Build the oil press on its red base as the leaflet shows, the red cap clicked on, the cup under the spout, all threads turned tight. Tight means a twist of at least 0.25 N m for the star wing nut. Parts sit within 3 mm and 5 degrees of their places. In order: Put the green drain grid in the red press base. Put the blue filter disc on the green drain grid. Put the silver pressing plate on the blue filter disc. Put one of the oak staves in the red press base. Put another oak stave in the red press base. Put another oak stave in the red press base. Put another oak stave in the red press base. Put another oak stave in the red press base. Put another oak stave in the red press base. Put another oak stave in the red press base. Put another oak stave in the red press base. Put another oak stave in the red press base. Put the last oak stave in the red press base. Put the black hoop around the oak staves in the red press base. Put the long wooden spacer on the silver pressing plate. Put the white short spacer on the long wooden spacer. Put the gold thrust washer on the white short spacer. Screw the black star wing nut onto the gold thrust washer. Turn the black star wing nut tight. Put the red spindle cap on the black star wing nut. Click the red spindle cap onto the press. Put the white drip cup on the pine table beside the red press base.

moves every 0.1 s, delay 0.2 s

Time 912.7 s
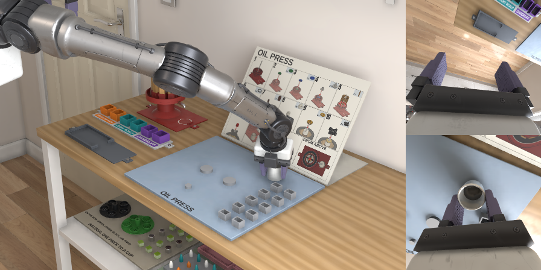C526 R554702610511594532595499469043e493611559 L400618691500600500583500444094e332582734

R483477521500496500500
R474486532500495500500
R468496540500495500500
R465501543500496501500
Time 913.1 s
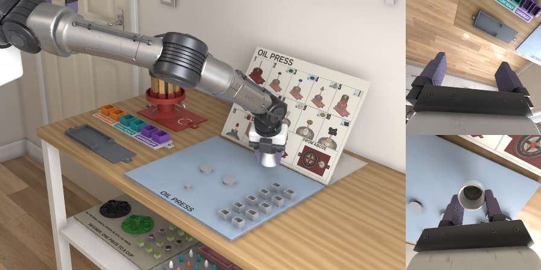C526 R548694618510594532597499474043e493605557 L400618690500600500583500444094e332582734

R465502543500496501500
R465502543500495500500
R465501543501495500500
R465501543501495500500e503514516
